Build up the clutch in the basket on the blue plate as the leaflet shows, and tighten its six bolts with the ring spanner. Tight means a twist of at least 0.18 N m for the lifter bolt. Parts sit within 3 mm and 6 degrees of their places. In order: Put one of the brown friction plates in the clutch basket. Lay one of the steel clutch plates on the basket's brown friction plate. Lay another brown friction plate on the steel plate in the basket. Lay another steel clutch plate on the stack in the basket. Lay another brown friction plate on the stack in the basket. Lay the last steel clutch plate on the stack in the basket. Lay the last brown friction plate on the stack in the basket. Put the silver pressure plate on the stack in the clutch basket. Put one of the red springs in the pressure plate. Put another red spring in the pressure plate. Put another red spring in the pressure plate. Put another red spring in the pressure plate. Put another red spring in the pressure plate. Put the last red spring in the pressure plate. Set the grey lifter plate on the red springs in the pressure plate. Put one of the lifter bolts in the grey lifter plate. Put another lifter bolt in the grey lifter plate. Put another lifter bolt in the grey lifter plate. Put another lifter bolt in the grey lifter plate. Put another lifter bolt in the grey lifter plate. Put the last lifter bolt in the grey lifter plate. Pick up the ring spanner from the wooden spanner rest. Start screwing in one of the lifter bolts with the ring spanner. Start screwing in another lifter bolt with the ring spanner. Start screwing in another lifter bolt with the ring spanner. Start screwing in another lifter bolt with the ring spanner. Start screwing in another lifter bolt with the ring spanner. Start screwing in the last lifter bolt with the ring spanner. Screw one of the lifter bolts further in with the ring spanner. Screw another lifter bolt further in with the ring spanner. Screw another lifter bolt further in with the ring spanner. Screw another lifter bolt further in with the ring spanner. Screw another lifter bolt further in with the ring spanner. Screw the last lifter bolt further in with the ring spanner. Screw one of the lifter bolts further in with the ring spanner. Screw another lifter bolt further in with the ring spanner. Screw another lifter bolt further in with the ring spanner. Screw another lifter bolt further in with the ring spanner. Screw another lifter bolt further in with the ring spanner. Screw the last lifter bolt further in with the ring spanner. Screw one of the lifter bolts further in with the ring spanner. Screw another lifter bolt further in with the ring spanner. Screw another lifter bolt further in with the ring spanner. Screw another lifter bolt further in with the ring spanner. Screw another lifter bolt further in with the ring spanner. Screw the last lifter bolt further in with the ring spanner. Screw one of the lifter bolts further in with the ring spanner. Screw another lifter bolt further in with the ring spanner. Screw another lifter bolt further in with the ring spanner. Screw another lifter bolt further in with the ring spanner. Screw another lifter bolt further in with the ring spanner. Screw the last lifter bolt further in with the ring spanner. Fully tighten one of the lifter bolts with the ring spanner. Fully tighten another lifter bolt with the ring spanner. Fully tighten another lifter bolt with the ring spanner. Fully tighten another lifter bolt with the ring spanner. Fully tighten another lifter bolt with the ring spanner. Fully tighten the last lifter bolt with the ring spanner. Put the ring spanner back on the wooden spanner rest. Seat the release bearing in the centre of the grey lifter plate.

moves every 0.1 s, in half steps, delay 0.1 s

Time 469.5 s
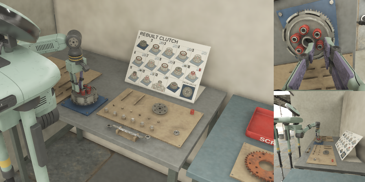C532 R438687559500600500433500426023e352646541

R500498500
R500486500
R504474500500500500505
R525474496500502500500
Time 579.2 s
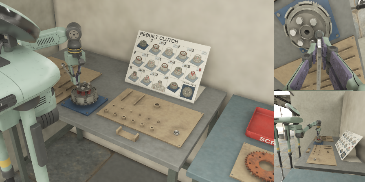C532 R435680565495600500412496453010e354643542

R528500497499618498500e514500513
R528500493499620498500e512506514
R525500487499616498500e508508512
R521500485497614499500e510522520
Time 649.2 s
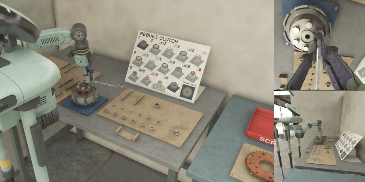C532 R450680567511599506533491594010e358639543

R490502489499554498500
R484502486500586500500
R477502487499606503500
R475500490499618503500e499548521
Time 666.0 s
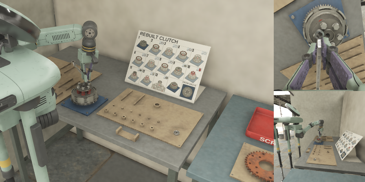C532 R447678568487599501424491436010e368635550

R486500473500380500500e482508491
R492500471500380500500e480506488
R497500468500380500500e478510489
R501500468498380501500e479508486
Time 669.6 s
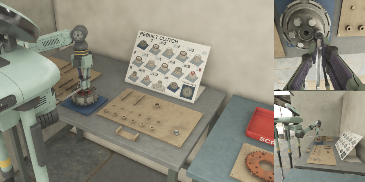C532 R446681554503599486580489441010e360650550

R494500528502622499500e521472505
R499500530502622499500e523466502
R506500529504622498500e523466502
R511500526504624498500e523476506
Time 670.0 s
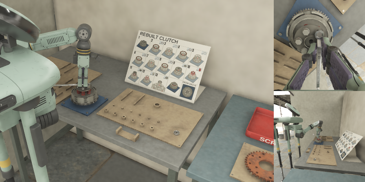C532 R444681560490599489496489401010e364643551

R516500523503622496500e523480506
R523500518501622497500e523496513
R527500513501626497500e520498512
R529500508501624497500e516492505
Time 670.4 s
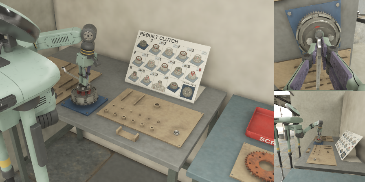C532 R446681564486599500428489431010e367641552

R530500502499624498500e510500506
R529500496498622496500e504502503
R529500490498622496500e497512504
R525498483498624496500e494514501
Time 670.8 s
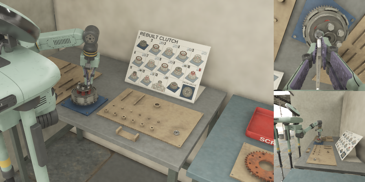C532 R452681565492599512403489523010e369641554

R521498480497622499500e491514500
R517500480497608499500e490514498
R512498485497580499500e494522505
R506492490497546499500
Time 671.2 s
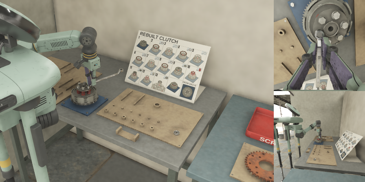C532 R456681562501599514440489579010e368644554

R503484496498514501500
R497484504500482500500
R493492508500456500500
R483498515500428500500
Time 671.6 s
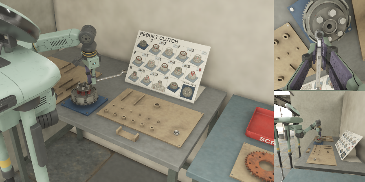C532 R456679562501599513443490581010e368644554

R477498521500404500500e494460476
R470498520502388499500e494456471
R468500516502384499500e494478483
R467500510502386499500e494496492
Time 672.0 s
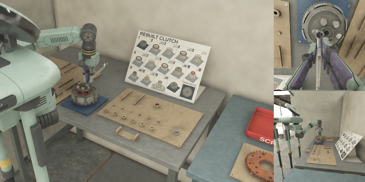C532 R450679566492599511404490526010e367636549

R465500507500382500500e490502494
R464498500500382500500e487504493
R466498495500384500500e483504489
R470500490500386500500e480506488
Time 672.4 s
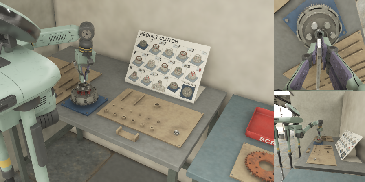C532 R443678567487599502416490446010e365636548

R474500489500382500500e478504484
R479500486500382500500e477508485
R482500482500384500500e476510483
R488498481501384502500e474506480
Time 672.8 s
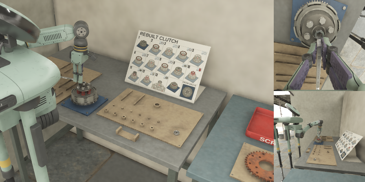C532 R438679564490599491483490402010e360637545

R493498481501382502500e476506479
R498500483500382500500e476506479
R501500484500384500500e477510481
R505498488498384501500e478496475
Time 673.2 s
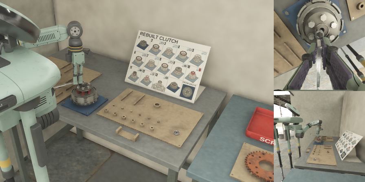C532 R437679560500599487561490422010e355639540

R509500491498382501500e481496476
R512500496500384500500e485498480
R514500502500384500500e487500484
R515498508497382504500e502498499
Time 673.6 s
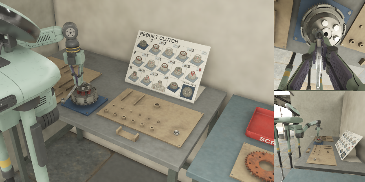C532 R439679559509599491599490493010e351639535

R518498513496384509500e518502522
R521500519491382514500e529508539
R521500523489384513500e534498536
R516500523486398512500e529504535
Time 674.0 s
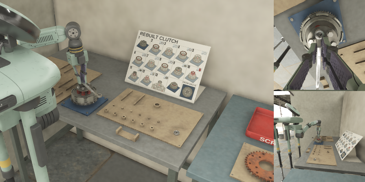C532 R443679562508600495572498569010e353639538

R510502520487422509500e522502525
R506506512489454505500e511502512
R502506504e504500503
R498504496499496498500
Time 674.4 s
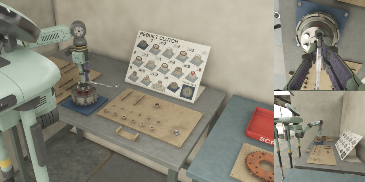C532 R445680565505599490532508594010e358639543

R496502493504498498500
R495502491514500493500
R497502490529502487500
R498500492528500488500
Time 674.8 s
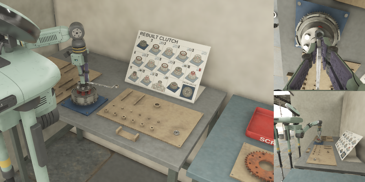C532 R444680564508600498532500595010e356639541

R500500496
hold
hold
R495500494499524498500
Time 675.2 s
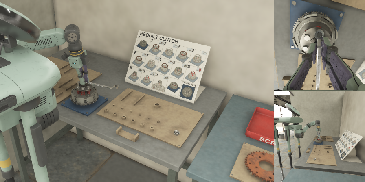C532 R444680564511599507531490595010e352640537

R490502489499554498500
R484502486500586500500
R477502487499610503500e501576538
R475500490499620503500e502562530
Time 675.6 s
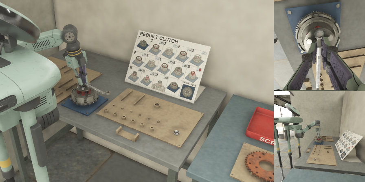C532 R442680561514599502569488572011e350647540

R473500496498618501500e501516506
R474500502501618502500e497482490
R474500507501618502500e501468488
R475500513503618501500e506470495
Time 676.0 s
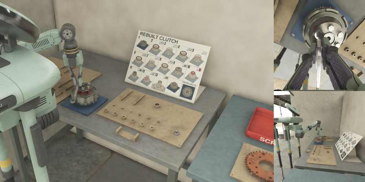C532 R438681560511599490599489497011e350653542

R480500517503618501500e510468497
R484500522503620501500e516462501
R489500526503622501500e520462503
R494500528502624499500e522468507
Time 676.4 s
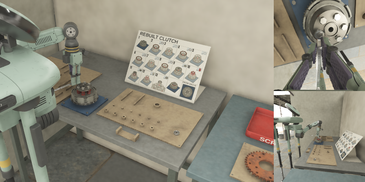C532 R433681562500599485564489424011e352647542

R499500530502624499500e524472508
R506500529502626499500e525482514
R514500527501624497500e523486513
R518500522501624497500e519484511
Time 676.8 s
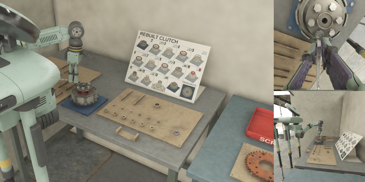C532 R432681568488599491481489402011e356642544

R523500518501624497500e516498514
R527500513501624497500e512498510
R529500508498626496500e509504509
R530500501498624496500e502504504
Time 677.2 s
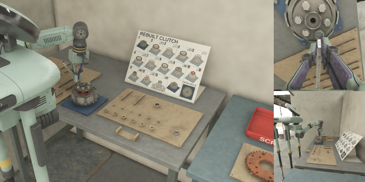C532 R436681572485599503414489451011e360640546

R530500493499626498500e499516507
R528500488499624498500e495516503
R526500485497626499500e490516498
R520500483497606499500e488512495
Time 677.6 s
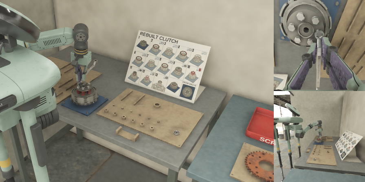C532 R442681571495599514412488546011e359643546

R513500486497582499500e495520503
R507494492497548499500
R503486496497514499500
R500484500497482499500
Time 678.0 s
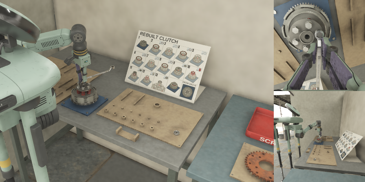C532 R443680569500599514436489576011e358645547

R497490504500456500500
R491498505500426500500
R487500505500400500500e510464488
R482498500502386499500e509478495
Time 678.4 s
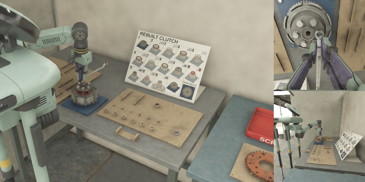C532 R442679570495599513412490546010e359640545

R482500496502384499500e507492501
R481500489500382500500e504500503
R481500485500380500500e501502502
R483498480500380500500e495502498
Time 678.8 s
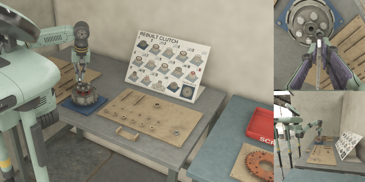C532 R438679569487599505407489466010e361637545

R485500476500382500500e489502492
R488500472500382500500e486504489
R493500470500382500500e484502486
R499498467500382500500e484504486
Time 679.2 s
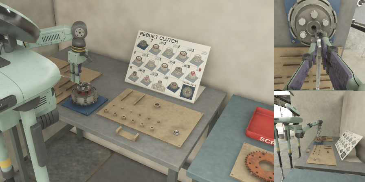C532 R436679564488599494463490408011e359638543

R502498465500382500500e482502482
R509500464500380500500e480506483
R514500466500380500500e481508485
R518500470498384501500e484498481
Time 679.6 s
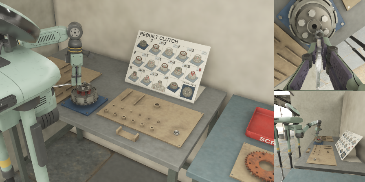C532 R437679557497599487544490411010e354638540

R520498474498384501500e485496480
R524498476500388500500e489500488
R526500480500388500500e493506495
R529500487499388503500e505500506
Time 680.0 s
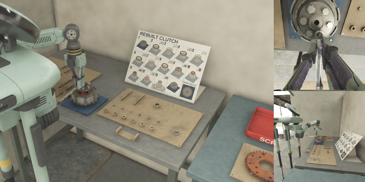C532 R441679551508599489595490471010e351638536

R532500492497386508500e521494519
R534498501493386513500e535492534
R531498511491386514500e539502541
R523500518489390514500e535502538
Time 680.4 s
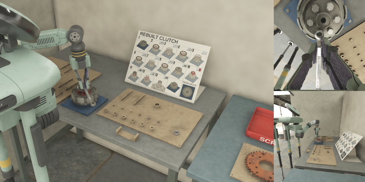C532 R448678550508600494587496550010e355637539

R514504518489414513500e528502528
R509504513488444508500e518496513
R504506507493472504500e506498504
R500504500500492500500
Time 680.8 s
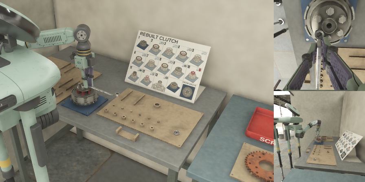C532 R451679554504599490549507587010e361637545

R496502493504498498500
R495502491510500493500
R495502491521500485500
R496502493525500483500
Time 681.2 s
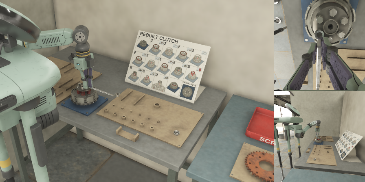C532 R450680553507600495547501588010e359637543

hold
R501500497503500496500
hold
hold
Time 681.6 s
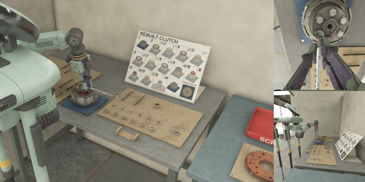C532 R450680552513599505547490588010e354639539

R495500494499526498500
R488502490499554498500
R481502489500584500500e498574535
R477502490500608500500e508588546
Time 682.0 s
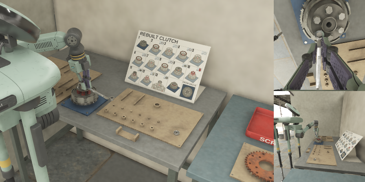C532 R448680551515599502567489574010e353643541

R473502496499620503500e508560532
R473500500499620503500e502514508
R474500507501618502500e497480490
R477500512503618501500e496464484
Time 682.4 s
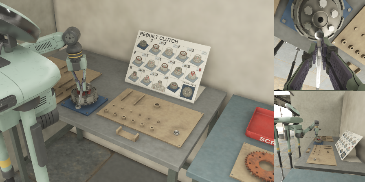C532 R444681549511599490599489500010e354655547

R480500517503616501500e502458486
R483500520503616501500e509456491
R488500524502620499500e516466501
R493500526504620498500e519466502
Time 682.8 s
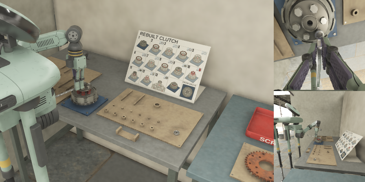C532 R439681552500599485566489426010e354648545

R499500528504620498500e523470506
R506500529504624498500e525474510
R512500528502624499500e529484517
R517500525501626497500e525486514
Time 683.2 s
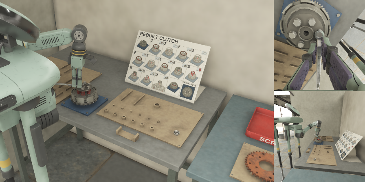C532 R438681557489599490486489402010e358642546

R523500519501624497500e523490513
R525500514501626497500e518498513
R529500508500626496500e513496507
R530500502498626496500e505496502
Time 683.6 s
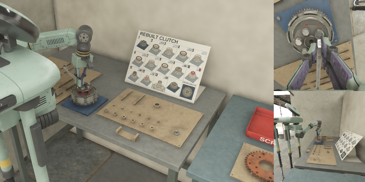C532 R441681561485599503415489448010e363640549

R531500495498624496500e504508507
R529500490499624498500e498512505
R526500485498626496500e491516500
R523500479497624499500e489520501
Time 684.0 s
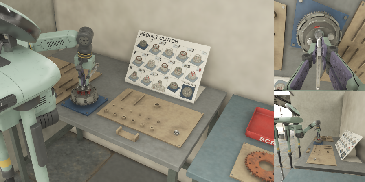C532 R447681561494599514410489542010e363642550

R517500480497606499500e493532508
R512498485497580499500e491516500
R506492490497546499500e493494490
R503484496497514499500e496482488
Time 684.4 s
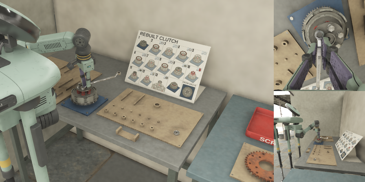C532 R450681558502599514447489584010e362645550

R499484503499482498500e503474487
R495492512500456500500e503466485
R490498521500428500500e506464486
R486500525500404500500e509472491
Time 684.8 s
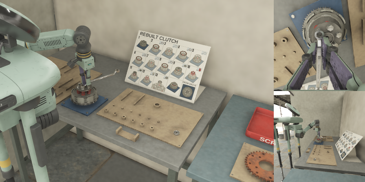C532 R449679559499599514433490574010e362640548

R482498525502390499500e509480495
R477498521502386499500e507492501
R475498517502382499500e505498502
R477500512500384500500e500500500
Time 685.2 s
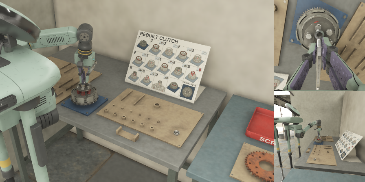C532 R445678564490599509401490505010e363636547

R476500506500384500500e498504501
R479500502500384500500e494502496
R480500497500384500500e490506494
R484498495501384502500e486504491
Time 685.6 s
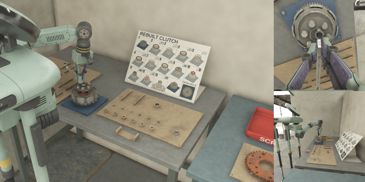C532 R441679565487599499429489430010e363636546

R488498490501384502500e485506492
R492500488501382502500e482502487
R498500487500382500500e481504485
R501500488500384500500e482502482
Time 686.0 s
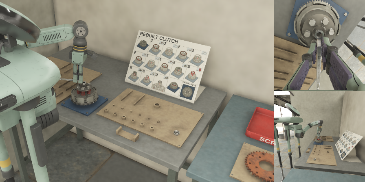C532 R438679563491599489504489401010e360637544

R508498489500384500500e482508487
R511498490500386500500e484512490
R517500494500384500500e486508491
R519500497498386501500e490500489
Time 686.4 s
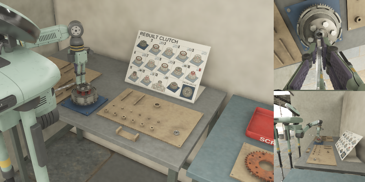C532 R440678561503599487576489436010e356639541

R523500502498382501500e495494489
R524500508500384500500e496502497
R527500513500382504500e508504512
R527498518497384511500e525500527
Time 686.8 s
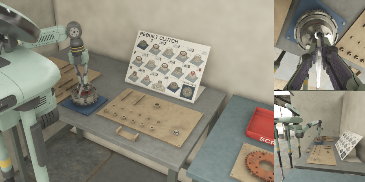C532 R445679562512599493599489513010e354639539

R526498520491384514500e536486526
R524498524489384513500e536490526
R516500523488400511500e531506529
R510504520487424509500e522502520
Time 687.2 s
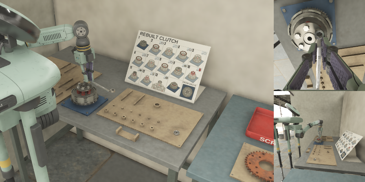C532 R450678566507600495558500581010e360637544

R506506512489454505500e514494509
R502506504496480500500
R498504496
R496502493504500498500
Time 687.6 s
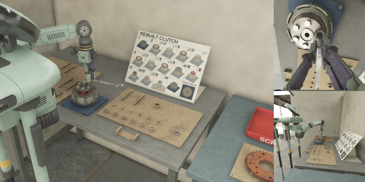C532 R451680569506599491533506594010e363637547

R497502490515500494500
R497504490528500488500
R498502492525500487500
hold
